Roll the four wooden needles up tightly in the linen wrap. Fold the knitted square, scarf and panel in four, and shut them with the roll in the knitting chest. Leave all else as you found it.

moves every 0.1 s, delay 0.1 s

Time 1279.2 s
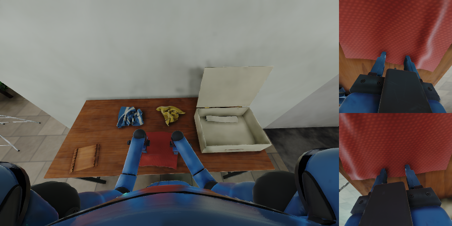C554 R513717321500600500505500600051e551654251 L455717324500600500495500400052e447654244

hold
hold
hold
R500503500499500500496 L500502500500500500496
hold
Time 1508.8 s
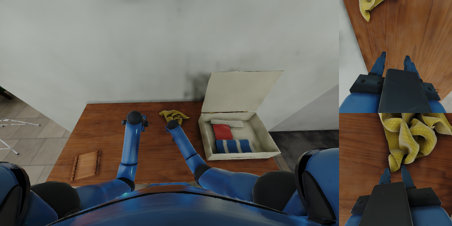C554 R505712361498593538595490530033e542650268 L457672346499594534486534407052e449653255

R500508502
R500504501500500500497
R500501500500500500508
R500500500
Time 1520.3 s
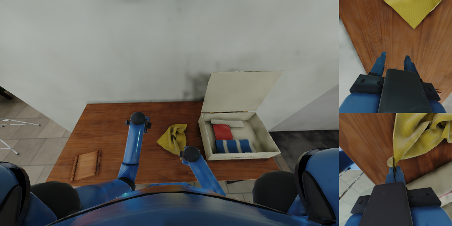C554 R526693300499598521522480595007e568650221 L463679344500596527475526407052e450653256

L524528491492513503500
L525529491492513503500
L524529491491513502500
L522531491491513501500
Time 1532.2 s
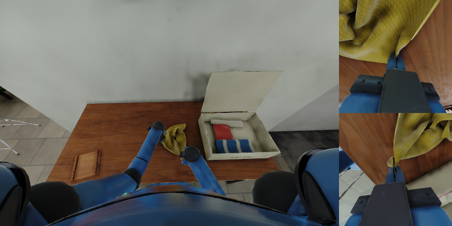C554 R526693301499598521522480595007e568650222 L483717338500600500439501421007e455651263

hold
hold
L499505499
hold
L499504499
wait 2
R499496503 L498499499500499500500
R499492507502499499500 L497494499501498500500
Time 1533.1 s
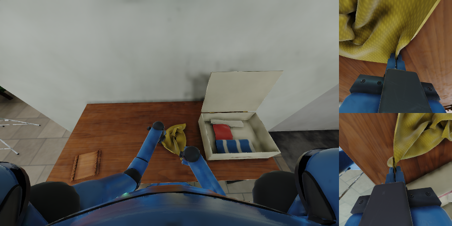C554 R526693301499598521522480595007e568651222 L483717338500600500439501421007e455651262

R499487511503498499500 L496486501503496500500
R499484513504498500500 L495480501504495500490
R499481515505498500500 L495475501504495500500
R498479517506498499500 L495472501505494500500
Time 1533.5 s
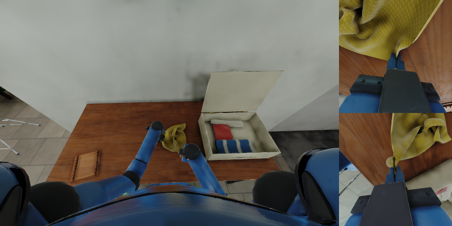C554 R526687305499597526520475595007e566652224 L481710337500600505443504418006e454652259

R498478518506498499500 L494472501505494500500
R499479519505498499500 L494472502505494500500
R499480520504498499500 L493472504506494499500
R498480520505498499500 L492472504506493499500
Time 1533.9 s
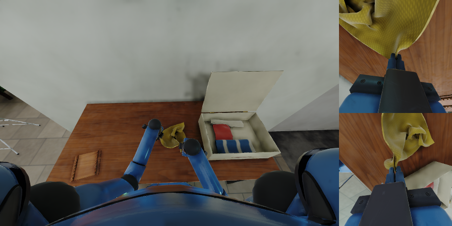C554 R525678314499594534517467593007e561653231 L479697338500599513451512414005e452653256

R498480520505498499500 L491473505506493499500
R499481520504498499500 L491473506506493499500
R499481520504498499500 L491473507506493498500
R499480520504498499500 L491473508506493498500
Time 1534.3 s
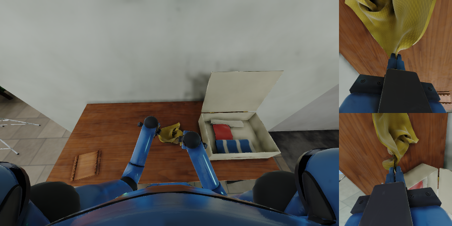C554 R524669323499592540513461591007e557654239 L475685341500597522460521411005e452653255

R499480520504497499500 L490473509507493498500
R498481520505497499500 L490473508507493498500
R498481520505498499500 L490474507507493498500
R499480520504498499500 L490473508507493498500
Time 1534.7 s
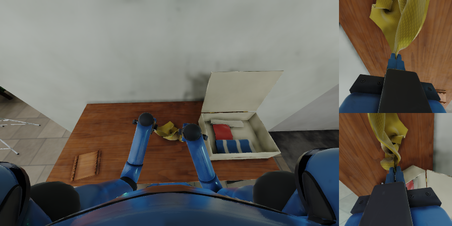C554 R524660331499589546509455589007e553654247 L470673344500595532470531410005e451653256

R499480520504498499500 L490473508507493498500
R498481520504498499500 L490473508506493498500
R498481520505498499500 L490473508506493498500
R498480520505498499500 L490473510507493498500
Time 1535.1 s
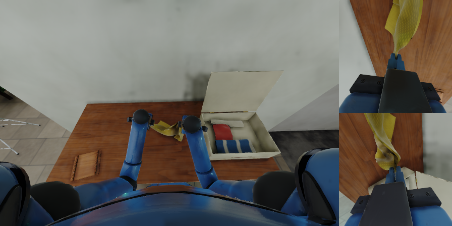C554 R523652340498586551506449586007e548653256 L466662348499591541481540410005e451652259

R497480521504498499500 L491473510507493498500
R496481521504498499500 L492473511507494497500
R496482520505498499500 L492473513508495497500
R497481520505498499500 L493473513508495497500
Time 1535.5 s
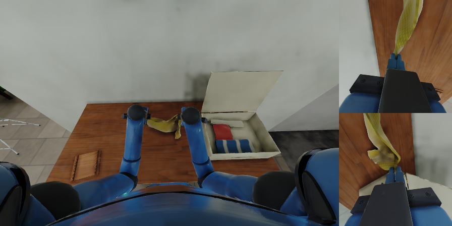C554 R521643350498583556502444583007e545651266 L462650352498587550491550414005e451651264

R497481520504498499500 L493473513508495497500
R497481520504499499500 L493474512507496498500
R497482519505499499500 L494476512507496498500
R497485517504498499500 L494478510506496498500
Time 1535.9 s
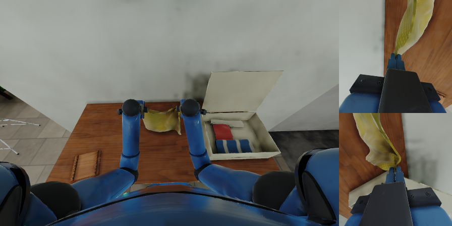C554 R520635358498579561499439579007e542648274 L459638358498581559498559419005e451649270

R498488513503498499500 L495482508505497498500
R498491509 L497488505504498498500
R499495504502500500500 L499493503
R500498500501500500500
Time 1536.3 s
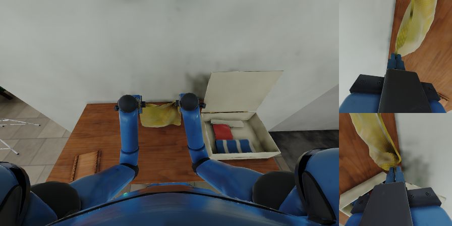C554 R519631364497577564497436577007e540647278 L457632361498577564503564423005e451648273

hold
L500500499
R500500500
hold
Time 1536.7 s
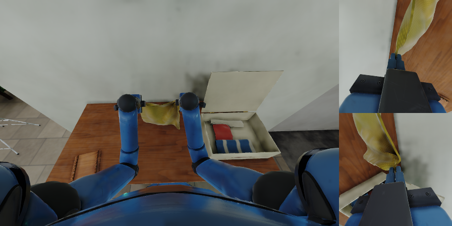C554 R519631364497576564497436576007e540647278 L457631361498577564503564423005e451648273

hold
hold
hold
hold
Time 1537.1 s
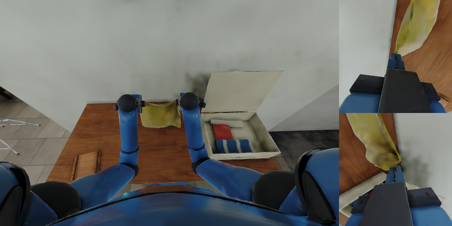C554 R519631364497576564497436576007e540647278 L457631361498577564503564423005e451648273

hold
hold
hold
hold
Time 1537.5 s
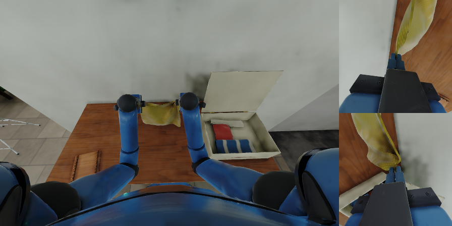C554 R519631364497576564497436576007e540647278 L457631361498577564503564423005e451648273

hold
hold
hold
hold
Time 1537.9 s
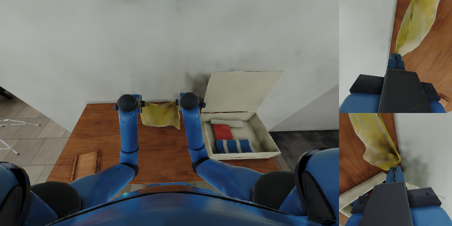C554 R519631364497576564497436576007e540647278 L457631361498577564503564423005e451648273

hold
hold
hold
hold
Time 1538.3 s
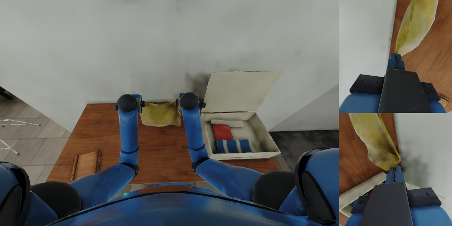C554 R519631364497576564497436576007e540647278 L457631361498577564503564423005e451648273

hold
hold
hold
hold
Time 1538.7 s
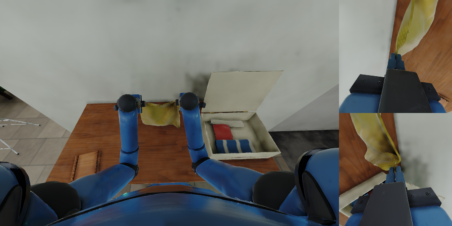C554 R519631364497576564497436576007e540647278 L457631361498577564503564423005e451648273

hold
hold
hold
hold
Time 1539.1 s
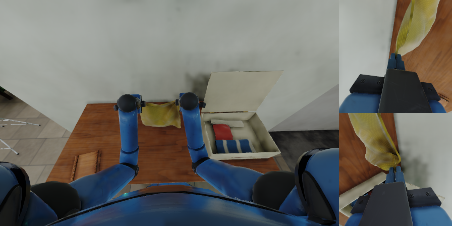C554 R519631364497576564497436576007e540647278 L457631361498577564503564423005e451648273

hold
hold
hold
hold
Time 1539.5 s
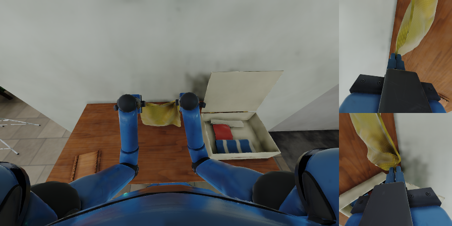C554 R519631364497576564497436576007e540647278 L457631361498577564503564423005e451648273

hold
hold
hold
hold
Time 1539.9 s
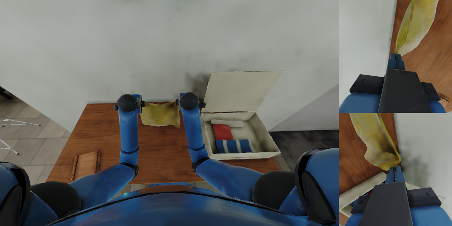C554 R519631364497576564497436576007e540647278 L457631361498577564503564423005e451648273

hold
hold
hold
hold
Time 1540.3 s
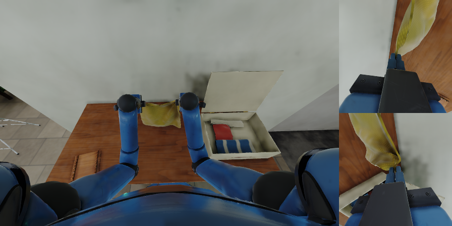C554 R519631364497576564497436576007e540647278 L457631361498577564503564423005e451648273

hold
hold
hold
hold
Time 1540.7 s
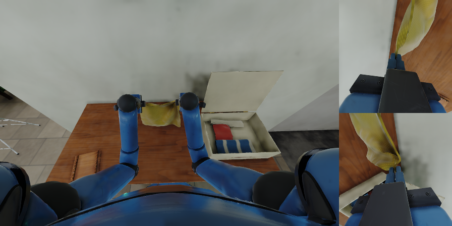C554 R519631364497576564497436576007e540647278 L457631361498577564503564423005e451648273

hold
hold
hold
hold
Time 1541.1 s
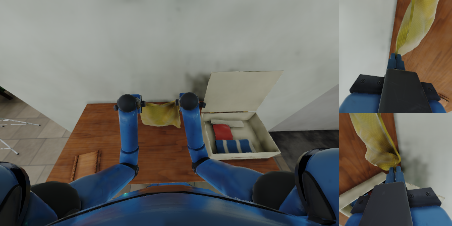C554 R519631364497576564497436576007e540647278 L457631361498577564503564423005e451648273

hold
R500495501501500500500 L498496501501499500500
R501491502 L495493503502499500500
R500488506502500500500 L492492507503500500500
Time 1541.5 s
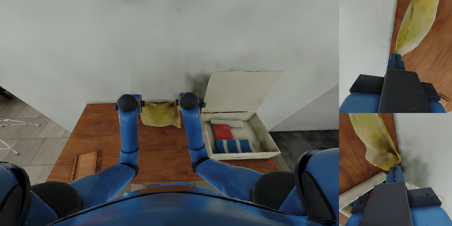C554 R519629364497576565497435576007e540646279 L456630362497576565503565424005e451647274

R499487510503500500500 L490492511503500500500
R497491516 L490496516
R494495521 L491500520
R493498522 L491503522
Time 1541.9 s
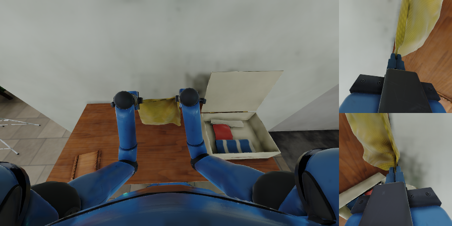C554 R518625370497574567497433574007e538643285 L452628367497575567503567425005e449646278

R494499522 L492503522
R494499522 L492503521
R494499521 L492503520
R496501519 L495505519
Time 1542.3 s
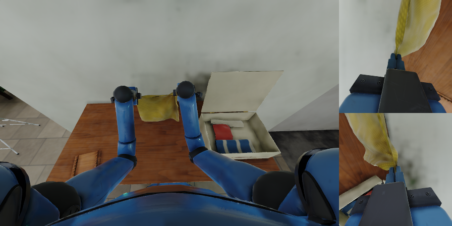C554 R516625378498575567497433575007e537640289 L449630376497575566503567425005e448644282

R498503517499500500500 L497505517500500500500
R499504513 L498504513
R500504509 L499503509499500500500
R500504502500500500500 L500503502
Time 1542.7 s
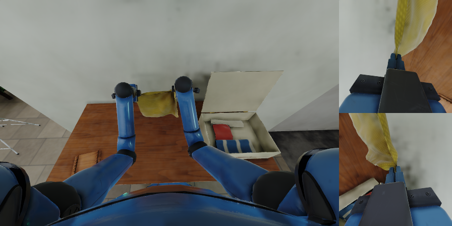C554 R514627386498575566497434575007e536637293 L447632384497575566503566425005e448641286

R500504495499500500500 L500504495
R500507489498500500500 L500507490499500500500
R500510486498500500500 L500510487498500500500
R501511484498500500500 L501510485498500500500
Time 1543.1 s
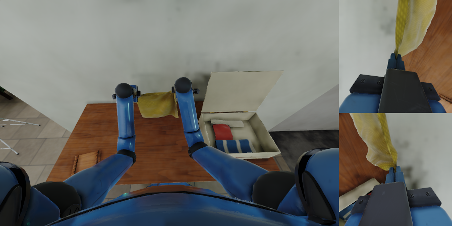C554 R514629384498577564497436577007e536639291 L447635382498577564503564423005e447643283

R501510482498500500500 L501510483498499500500
R501508480498500500500 L501508482498499500500
R501507480498500500500 L500507481498500500500
R501508480497500500500 L500507481498500500500
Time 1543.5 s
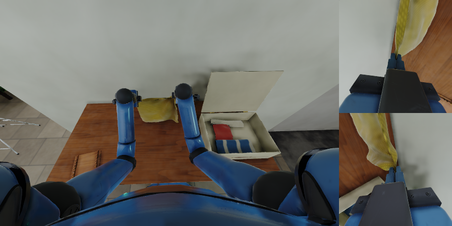C554 R515634376498579562497438578007e538643285 L448639374497578562503562422005e448646277

R500510480497500500500 L500508481498500500500
R500512482497500500500 L501510482497500499500
R501513483497500500500 L501512484497500499500
R501514484497500500500 L500513484497500500500
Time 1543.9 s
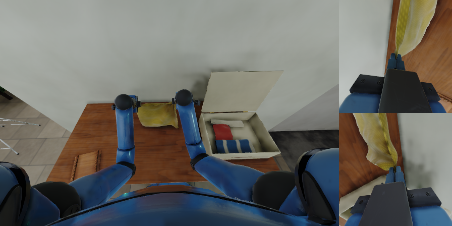C554 R515638368498581559497441581007e539646279 L448643366498581559503559419005e447649271

R501515484496500500500 L501514484496500500500
R501515484496500500500 L501514485495499500500
R500515484496500499500 L500515485495499500500
R500516484496500499500 L500514485496500500500
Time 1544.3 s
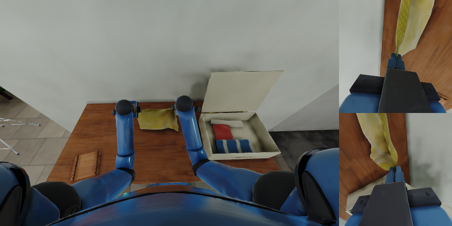C554 R515644362497584555497445584007e541648275 L448649361498583555503555417005e447650266

R501515484496500500500 L501515485496500500500
R501516484495500500500 L501515486495500500500
R501516485495500500500 L501515485495500500500
R501516485495500500500 L500514485495500499500
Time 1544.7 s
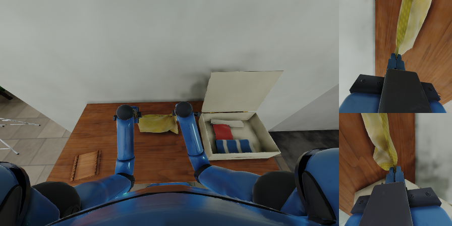C554 R515652354498588548497452587007e543650268 L449656353498587549503549413005e447652259

R500515484496500500500 L500515485495500499500
R500515484496500500500 L500515485495500500500
R500515484496500500500 L501515485496500500500
R501516484496500500500 L501514486496500500500
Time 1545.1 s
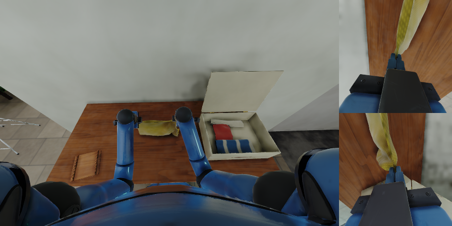C554 R516659347498590543497457590007e545652262 L449663347498590543504543410005e447653253

R501516485496500500500 L501515485495500500500
R501515485496500500500 L501515485495500500500
R500516484496500500500 L500515486496500500500
R500515485496500500500 L500514486496500500500
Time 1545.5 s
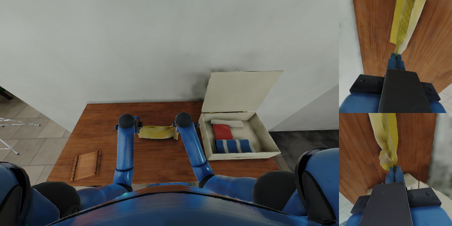C554 R516666340498593537497463593007e548653256 L449670340498593537504537407005e447654248

R501515485496500499500 L501515485495500500500
R501515484496500500500 L501515485495500500500
R501516484495500500500 L500515485496500500500
R500516485496500500500 L500514486496500499500
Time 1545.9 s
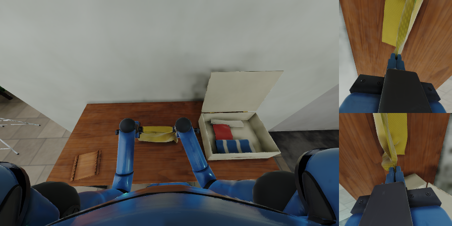C554 R516673334499595532497468595007e550654252 L449676334498595531504531405005e447654242

R500516485496500500500 L501514485496500499500
R500515485496500500500 L501514485496500500500
R501515484496500500500 L500515486496500500500
R501515484497500500500 L500514486496500500500
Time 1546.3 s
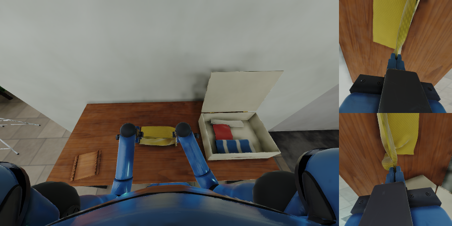C554 R516680327499597526497474597007e553654246 L450683328499597526504526404005e446654237

R501515484497500500500 L501514485496500500500
R500515485496500500500 L501515485496500500500
R500515485496499500500 L500515485496500500500
R501515485496499500500 L500514486496500500500
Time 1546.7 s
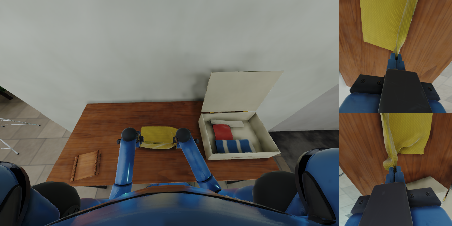C554 R516687320499598521497479598007e555654242 L450689321499598521504521402005e446654232

R501516484496500500500 L501514486496500500500
R501516485497500500500 L501515485496500500500
R501515485497500500500 L500514485496500500500
R500515484497500500500 L500514485496500500500
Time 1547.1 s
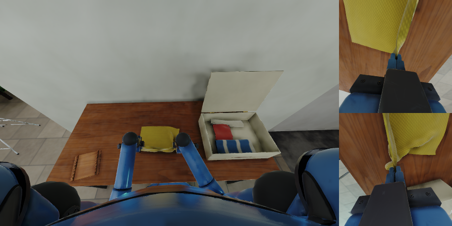C554 R517694313499599516496484599007e558654237 L450696315499599515504515401005e446654227

R500515484497500500500 L500514486497500500500
R501515485497500500500 L501515486497500499500
R501515485497500500500 L501515486496500499500
R500515485497500500500 L500514486496500500500
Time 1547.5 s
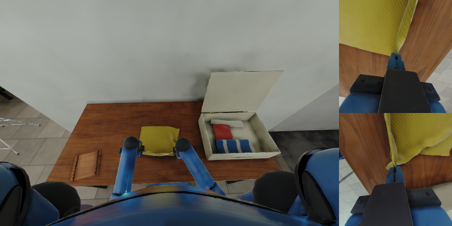C554 R517701307499599511496489599007e561654233 L450702309500599510504510401005e446653223

R500515485497500500500 L500514486497500500500
R501516486497500500500 L501515487498500500500
R501517487497500500495 L501516488498500500500
R500516489 L500516489498500500500
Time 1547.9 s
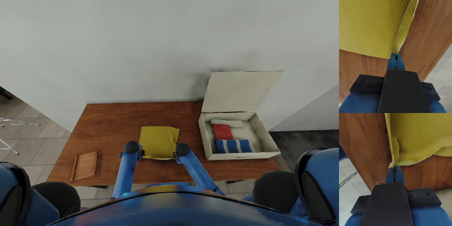C554 R517708300499600507496493600007e563653231 L451709303500600507504507400005e445652219

R500515491498500500500 L500514492498500500500
R500512494 L500511495498500500500
R500509497498500500500 L500508497498500500500
L500504499
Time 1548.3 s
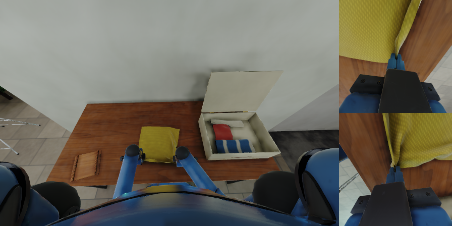C554 R517714297499600505496495600004e564653230 L451714300500600504504504400005e445652218

hold
hold
hold
R501502496500500499512 L500500497500500500512
R501502493500500499530 L500500493500500500530
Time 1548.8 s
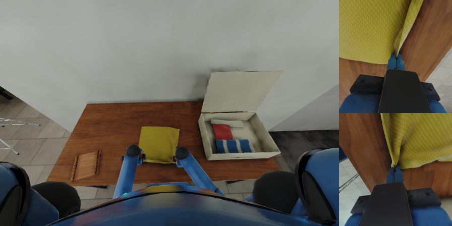C554 R517714297499600504496496600004e565653230 L451715300500600504504504400005e445652218

R501501491 L500500491
R500500491500500500538 L501499490500500500540
R500498491 L501498491500500500538
R501497491500500500513 L500497491499500500528
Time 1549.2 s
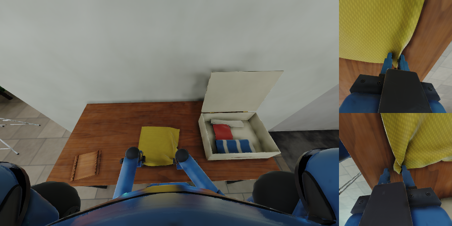C554 R518715293500600504496496600050e567652228 L451715296500600504504504400036e444651214

R500491494 L500492494
R500485497 L500485497500500500500
R500479498 L500478499
R500476499 L500476499
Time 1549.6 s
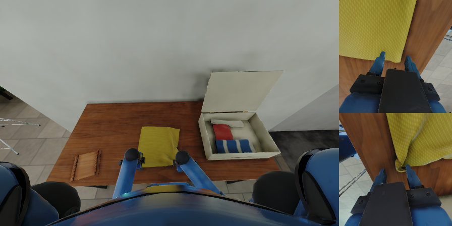C554 R518710291500600504496496600056e568652227 L451710293500600504504504400056e444650212

R500484500 L500484500
L500495500
R500499501
hold
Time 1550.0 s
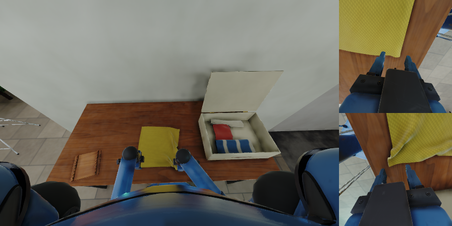C554 R518704291500600504496496600056e568652227 L451705293500600503504503400056e444650212

R500500500
R500499500 L500499501
R500496505 L499497505
R501492511500501501500 L498494511501500500497
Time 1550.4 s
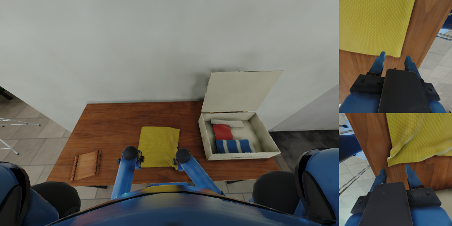C554 R518704292500600504496496600056e567652227 L451704295500600504504504400056e444651213

R501488518501502501500 L497491519
R501486524501502500500 L496490526
R501488530500502499500 L496493531500501500500
R500492535499502500500 L496497534499501500500
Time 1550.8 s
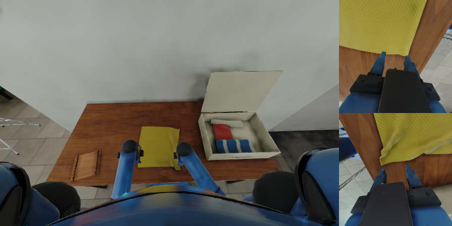C554 R518698302500600504499496600056e561653233 L449701305500600504504504400053e446653223

R499496537499502500500 L496500535498501500500
R499500537498502499500 L497503535498501500500
R499501534498502499500 L498503532498501500500
R499501530499501500500 L498502528499502500500
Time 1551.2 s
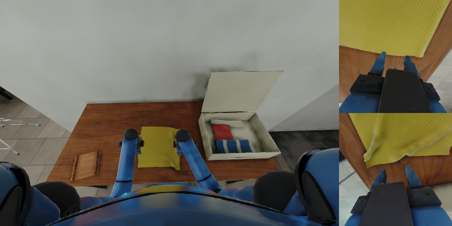C554 R518698316500600502502498600056e555654243 L448702318500600501502501400053e446654236

R499501523499501500500 L498502522
R499500515 L499501515500500500500
R500499507 L500500508
R500499502
